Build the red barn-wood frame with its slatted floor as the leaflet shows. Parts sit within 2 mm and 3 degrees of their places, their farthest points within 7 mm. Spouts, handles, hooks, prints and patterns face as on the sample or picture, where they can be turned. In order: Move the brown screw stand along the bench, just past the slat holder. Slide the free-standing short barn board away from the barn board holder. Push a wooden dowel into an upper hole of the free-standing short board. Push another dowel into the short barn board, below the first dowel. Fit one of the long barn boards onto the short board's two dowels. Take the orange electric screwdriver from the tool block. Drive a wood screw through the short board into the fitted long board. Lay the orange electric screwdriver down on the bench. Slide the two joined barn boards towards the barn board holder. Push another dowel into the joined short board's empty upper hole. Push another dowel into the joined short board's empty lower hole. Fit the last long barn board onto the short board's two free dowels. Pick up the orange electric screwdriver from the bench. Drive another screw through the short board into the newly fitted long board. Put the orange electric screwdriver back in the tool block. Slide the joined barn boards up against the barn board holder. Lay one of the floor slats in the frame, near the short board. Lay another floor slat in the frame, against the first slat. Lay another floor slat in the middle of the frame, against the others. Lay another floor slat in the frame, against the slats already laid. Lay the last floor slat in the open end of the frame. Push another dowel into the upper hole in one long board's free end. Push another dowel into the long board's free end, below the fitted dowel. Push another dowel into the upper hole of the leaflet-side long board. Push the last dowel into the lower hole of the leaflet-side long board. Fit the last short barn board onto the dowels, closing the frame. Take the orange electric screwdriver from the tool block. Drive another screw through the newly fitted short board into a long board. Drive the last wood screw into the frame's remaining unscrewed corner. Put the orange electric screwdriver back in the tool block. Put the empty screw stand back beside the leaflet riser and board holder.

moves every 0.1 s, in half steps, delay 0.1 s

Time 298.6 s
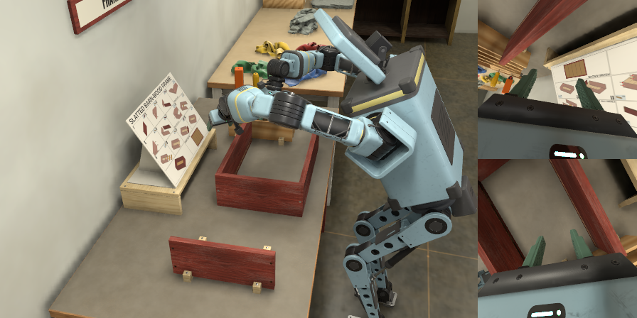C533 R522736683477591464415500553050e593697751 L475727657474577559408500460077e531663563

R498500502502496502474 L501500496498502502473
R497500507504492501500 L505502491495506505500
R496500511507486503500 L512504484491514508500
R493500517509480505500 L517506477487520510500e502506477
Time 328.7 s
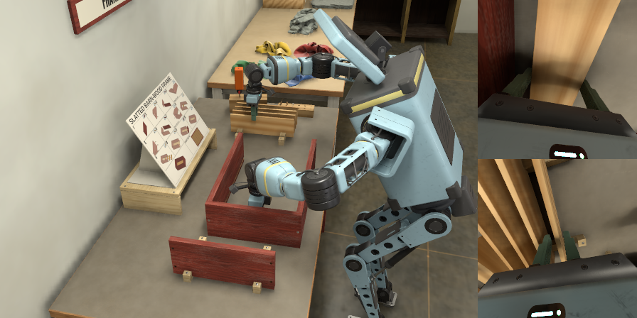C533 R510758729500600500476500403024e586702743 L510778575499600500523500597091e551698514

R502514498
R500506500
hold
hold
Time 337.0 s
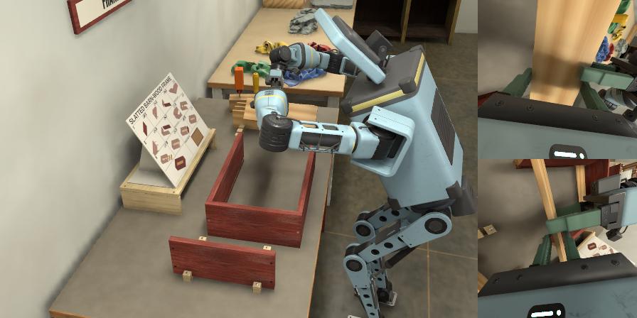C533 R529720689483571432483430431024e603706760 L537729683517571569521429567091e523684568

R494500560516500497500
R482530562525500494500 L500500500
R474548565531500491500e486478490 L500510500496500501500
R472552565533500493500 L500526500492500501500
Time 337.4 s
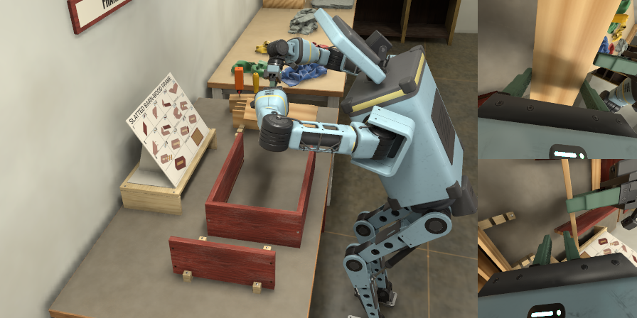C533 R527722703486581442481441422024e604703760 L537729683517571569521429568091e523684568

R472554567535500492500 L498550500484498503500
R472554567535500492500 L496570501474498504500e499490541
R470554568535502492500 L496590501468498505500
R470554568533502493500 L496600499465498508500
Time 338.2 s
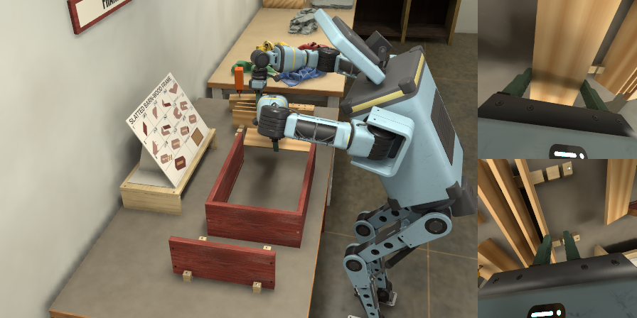C533 R515745732497599489476488404024e593699751 L535764683508594533523466591091e523686590

R487524531518500497500 L498554498481498505500
R493516517510500498500 L500532498488498502500
R497506509 L500512498494500501500
L500502500
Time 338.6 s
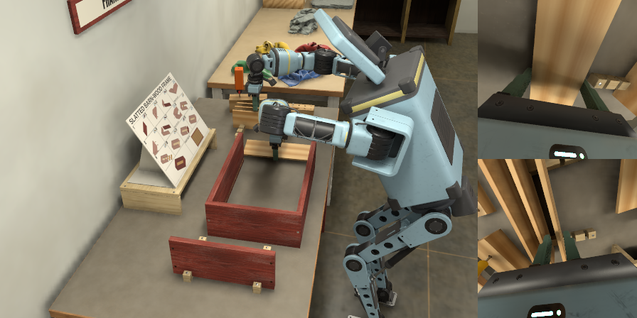C533 R512750738500600500476500403024e589699746 L535775682505598520522479595091e525690600

hold
hold
hold
L499502496e502490500
L500506490e500496498
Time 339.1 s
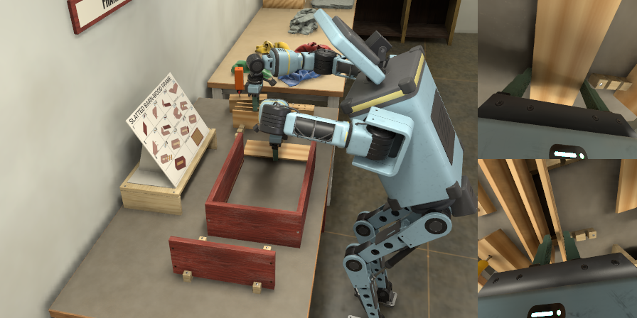C533 R512750738500600500476500403024e589699746 L535775682505598520523479595091e525690600

L500508486
L501512480498500500500
L498500486
R500500500 L500502488
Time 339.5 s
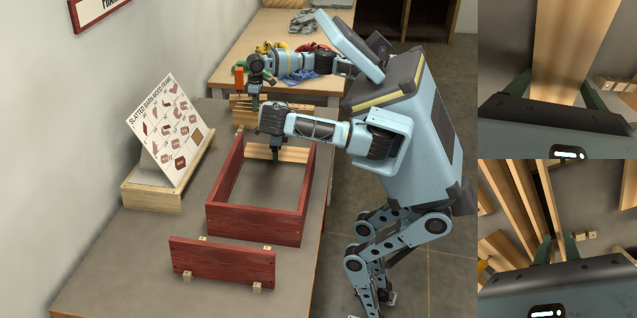C533 R512749738500600500476500403024e589699746 L535777679504598520523480595091e524690598

L499498492
L497494494
L497492494
L497492494498498500500
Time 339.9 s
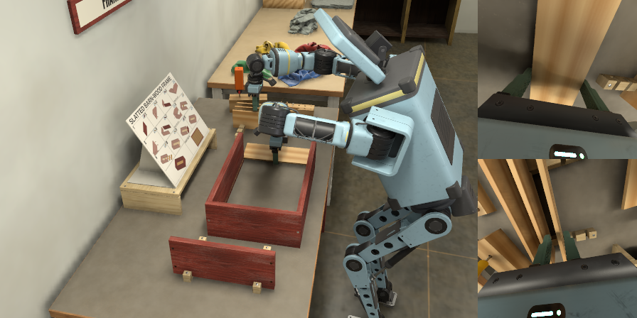C533 R512750739500600500476500403024e589699746 L535776678505598520523479595091e524689597

L499496494494500501500
L499500496490500502500
L499502494485500505500
L499506492481500505500
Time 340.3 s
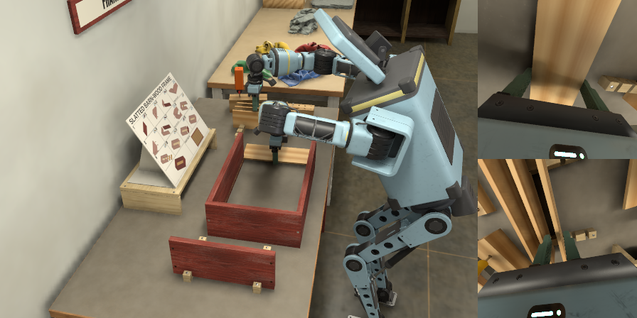C533 R512750738500600500476500403024e589699746 L534776677504599515522484596091e524689598

L499506494481500505500
L499506496483500505500
L499506496486500502500
L501504496492500501500
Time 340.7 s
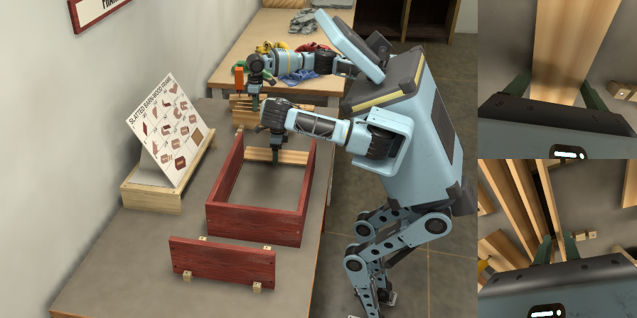C533 R512750738500600500476500403024e589699746 L534778676500600502523498597091e527688605

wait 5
L502500502
hold
hold
hold
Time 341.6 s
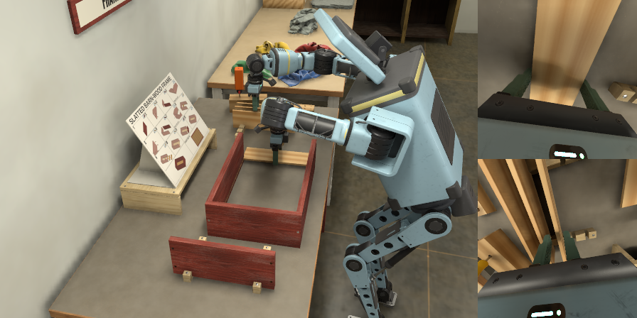C533 R512750738500600500476500403024e589699746 L534778675500600499523501597091e527688607

L499498492
L497498482
L492500465
L489500447
L487500431e487482443
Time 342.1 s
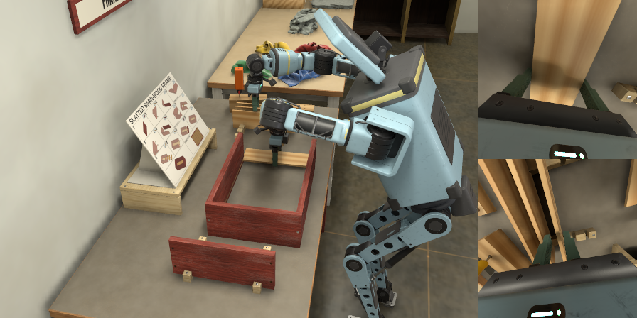C533 R512750739500600500476500403024e589699746 L533778672500600500523500597091e526688603

L484500424
L485500419
L483500418
L483500420
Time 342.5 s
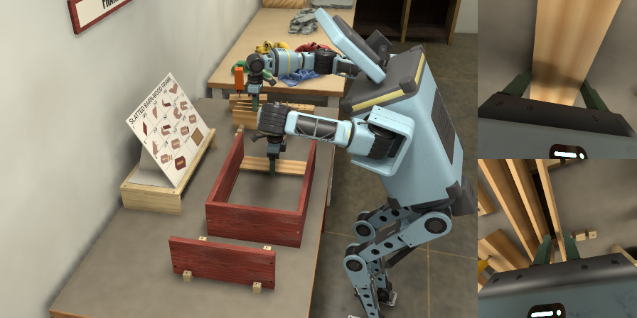C533 R512750738500600500476500403024e589699746 L529778656500600500523500597091e523684589

L485500419498500500500
L485500419e503504416
Re498496500 L485500419e504514414
L484500415e510516413
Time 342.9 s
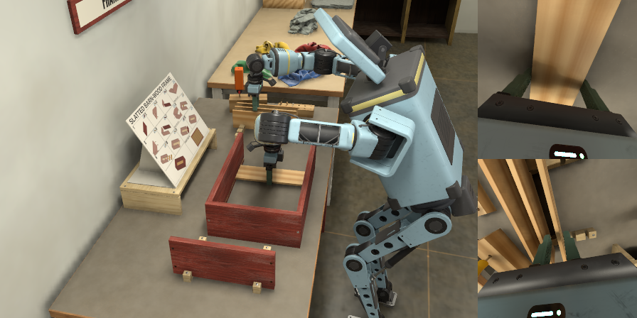C533 R512750738500600500476500403024e589699746 L525778639499600500523500597091e523684572

L482502416e515520408
L483502418e520522414
L482500416e526522413
L483500418e529522418
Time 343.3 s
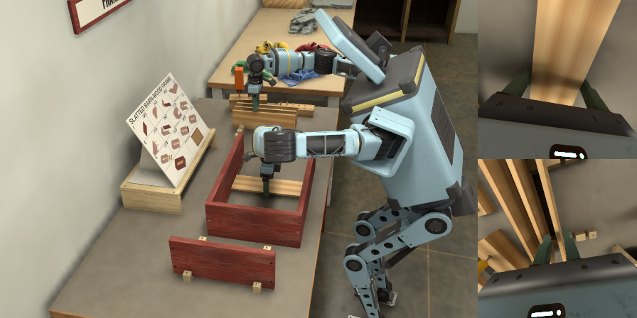C533 R512750738500600500476500403024e589699746 L521778621500600500523500597092e526688552

L483500422e534518426
L486500429
L488500441498500500500
L492500453e527520457
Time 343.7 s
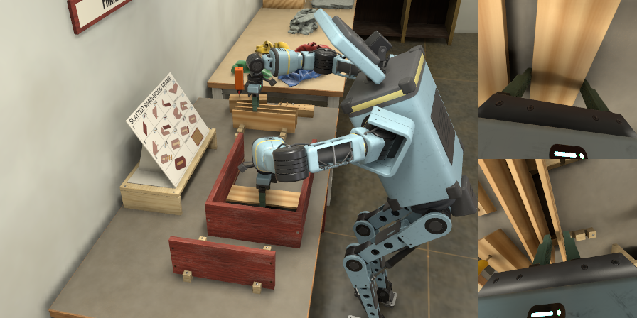C533 R512749738500600500476500403024e589698746 L517778605499600500523500597091e533692535

L494500461
L494502464
L497502466
L497500470
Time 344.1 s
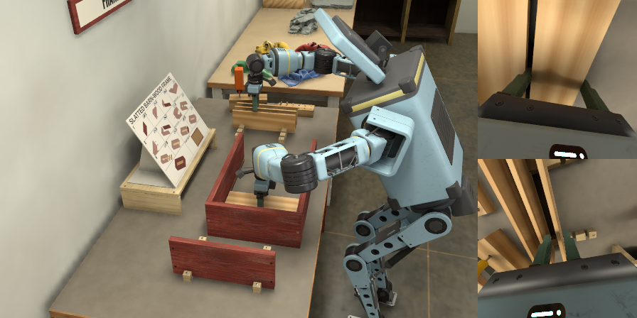C533 R512750738500600500476500403024e589698746 L515778596499600500523500597091e538695527

L498500476
L499500482
L500500488
hold
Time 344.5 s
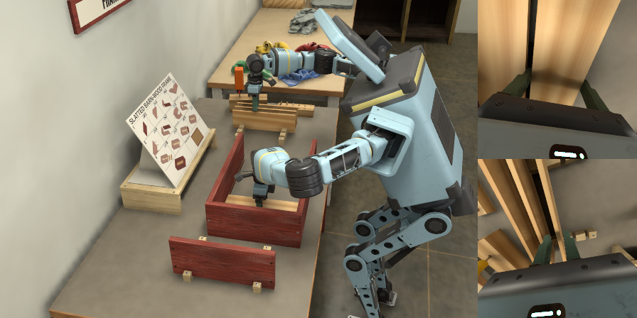C533 R512750738500600500476500403024e589698746 L514778591499600500523500597091e541696524

hold
hold
R502510498
R504520497
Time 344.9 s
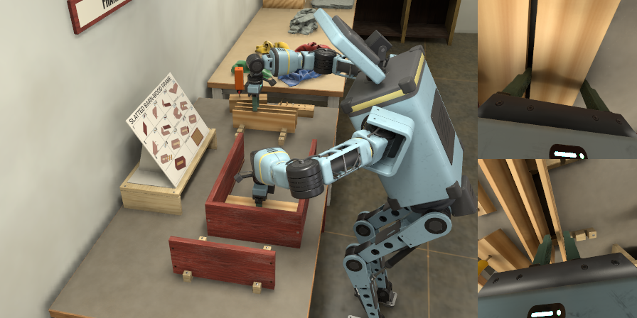C533 R512750738500600500476500403024e589698746 L514778591499600500523500597091e541696523

R504530499
R502536500
R502538500
R502532500
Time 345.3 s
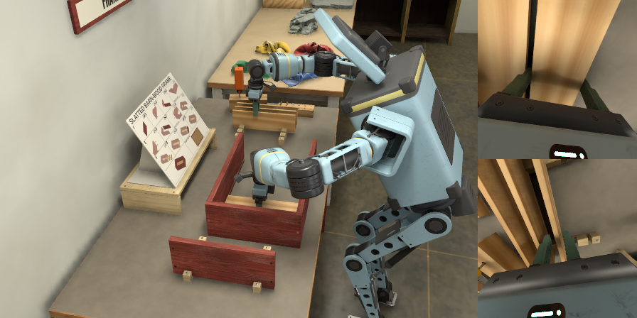C533 R513757738500600500476500403024e589702747 L514778591499600500523500597091e542696523

R502522500
R502514498
R500506498
hold
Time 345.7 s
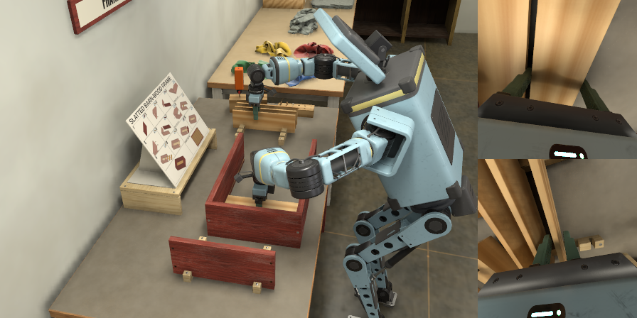C533 R513762738500600500476500403024e590705747 L514778591499600500523500597091e542696523

hold
R500498500500500502476
hold
hold
hold
